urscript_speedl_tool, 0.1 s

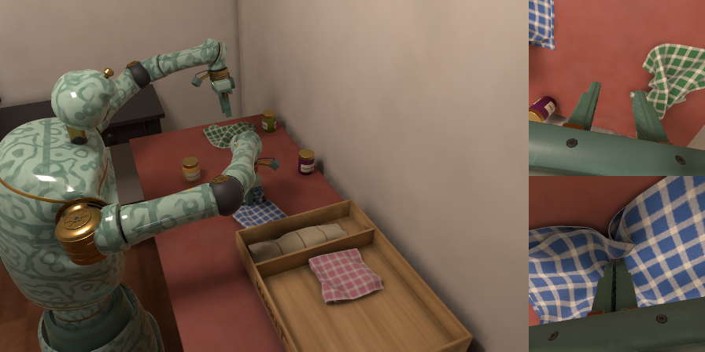R -54 892 1059, 1 100 -1, 37 -1 -93, 2. L -138 731 1358, 15 98 -13, -33 17 93, 40. Base. Camera 906, 0 60 80, 100 1 0

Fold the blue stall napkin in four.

speedl(in_tool([0.000, 0.000, 0.000, 0.00, 0.00, 0.00]), a=5) # right
rq_move(248) # right
speedl(in_tool([0.000, 0.000, 0.000, 0.00, 0.00, 0.00]), a=5) # left
rq_move(162) # left
set_base([0.000, 0.000, 0.00])
